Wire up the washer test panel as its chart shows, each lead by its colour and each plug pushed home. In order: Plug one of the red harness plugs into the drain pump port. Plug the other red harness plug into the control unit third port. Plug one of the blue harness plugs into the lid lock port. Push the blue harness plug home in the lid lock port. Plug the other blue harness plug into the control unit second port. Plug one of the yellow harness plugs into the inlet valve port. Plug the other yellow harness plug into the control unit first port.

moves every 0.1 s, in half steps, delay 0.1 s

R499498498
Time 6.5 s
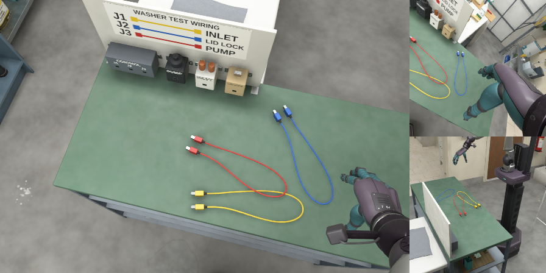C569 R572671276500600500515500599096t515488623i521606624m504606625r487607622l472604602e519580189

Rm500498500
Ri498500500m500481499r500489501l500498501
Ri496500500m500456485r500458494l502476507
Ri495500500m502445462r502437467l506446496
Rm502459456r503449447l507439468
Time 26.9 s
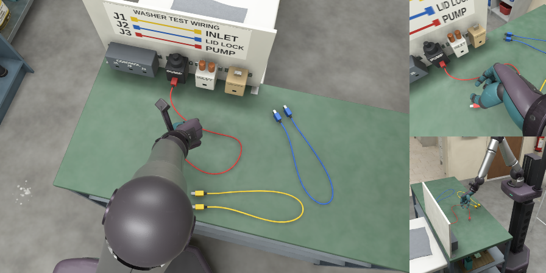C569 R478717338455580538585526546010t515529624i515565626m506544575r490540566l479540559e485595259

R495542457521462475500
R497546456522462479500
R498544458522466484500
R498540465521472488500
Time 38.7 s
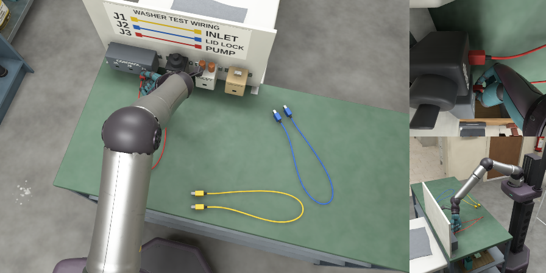C569 R449733393435519574495596471000t505541621i515566627m507545562r490543556l478542551e466633300

R521486463t508489503i500500499r500499503l500499503
R528474447501498497500t508491503i501497499m500499508r500498506l501498506
R530450436504496492500m500500504l501500504
R529428426503492486500i500496500l500500503
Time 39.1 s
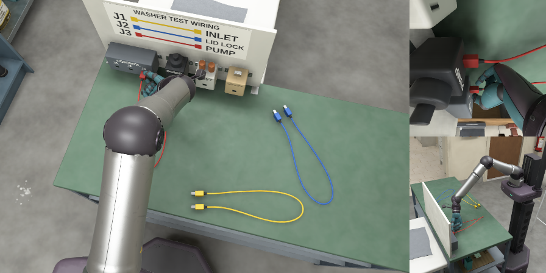C569 R451732388436519574495596471011t512530624i515568626m507544567r490542560l478540554e468629298

R531410421505490479500i500498500m500500502r500500502l500500502
R537406419507486472500r500500502
R553420428509484467500r500500502
R571442438510480462500m499500502r500500502l500500501
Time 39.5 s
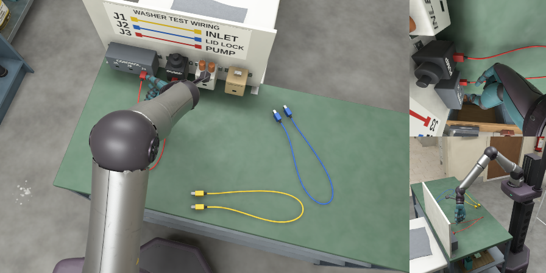C569 R456719376434524571507596474011t514528624i515565626m507544571r490541564l478540558e467613288

R588472456509480461500m499500502
R599494469509480459500m500500502r500499501l501499501
R604510476509480459500m500500502e508498497
R607514479510480458500
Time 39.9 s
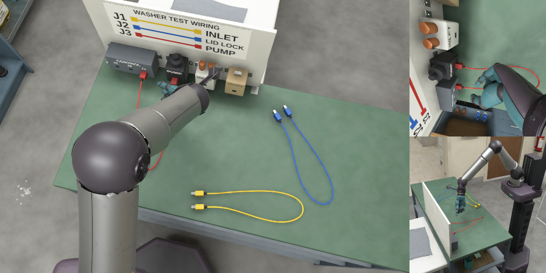C569 R469713367433535566531593481011t514528624i515565626m506543573r490541566l478540559e467605281

R607516479510480458500
R605516479510480458500
R605516479510480458500
R605516479510480458500
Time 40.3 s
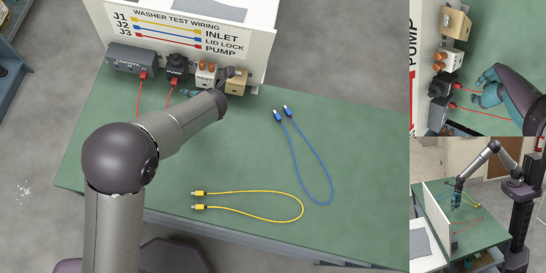C569 R487716363436548560554584491011t514528624i515565626m506543574r490540566l479539559e470605280

R605518479510480458500
R603518478510480458500
R603518478510480458500
R603516478511480460500
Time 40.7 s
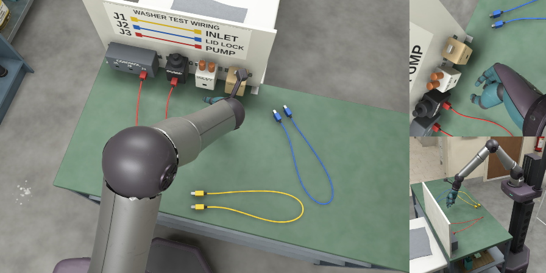C569 R505720360442559556573568504011t514528624i515565626m506543574r490540566l479539559e477606279

R603516478511482460500
R603518480511482460500
R603518480510480458500
R603518478510480458500
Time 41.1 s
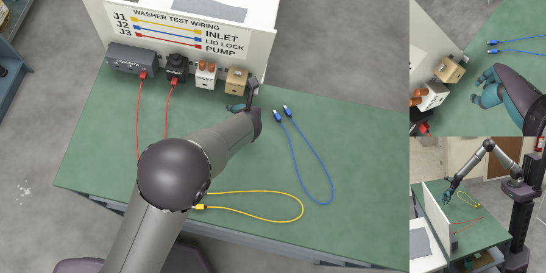C569 R522723356451569553586549516011t514528624i515565626m506543574r490540566l479539559e489609275

R602518476510480458500
R602518476511480460500
R603516478513480459500
R601516481513480459500
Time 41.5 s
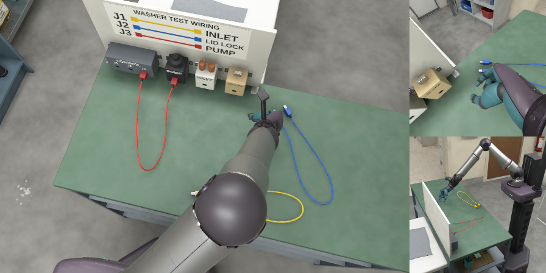C569 R540727353462577551592526529011t514528624i515565626m506543574r490540566l479539559e509615263

R591512482512484462500
R577510485509486467500
R557508488508490476500
R541506490507492483500
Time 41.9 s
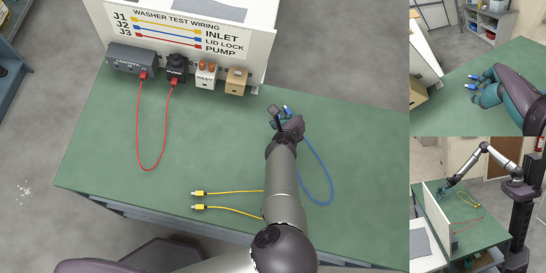C569 R556730350474581553592503540011t514528624i515565626m506543574r490540566l479539559e527628247

R521504493
hold
hold
R497498499
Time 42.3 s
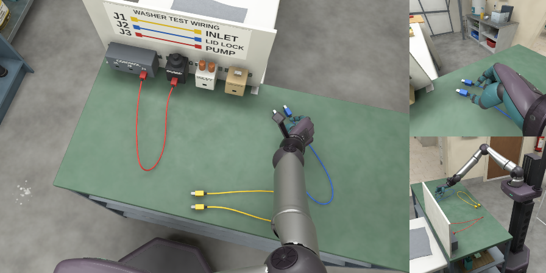C569 R562731348478581554590495543011t514528624i515565626m506543574r490540566l479539559e532634242

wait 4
R496498499
hold
hold
R492510507499500498500
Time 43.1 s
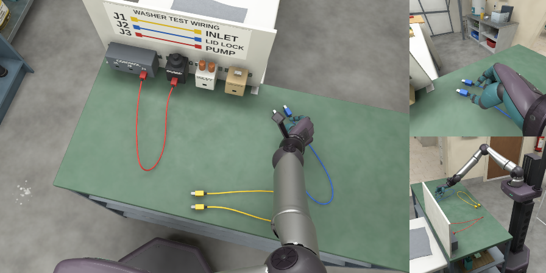C569 R562731348478581554590495543011t514528624i515565626m506543574r490540566l479539559e532635242

R489524517
R484542527
R482550534501500497500
R484548533e510556522
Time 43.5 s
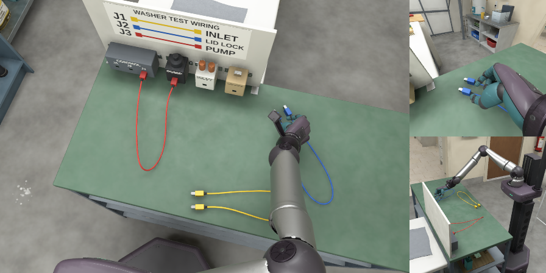C569 R560735352479582554590495543011t514528624i515565626m506543574r490540566l479539559e532637244

R485540529e507550521
R490528519e504534516
R490518512499500498500e500520513
hold
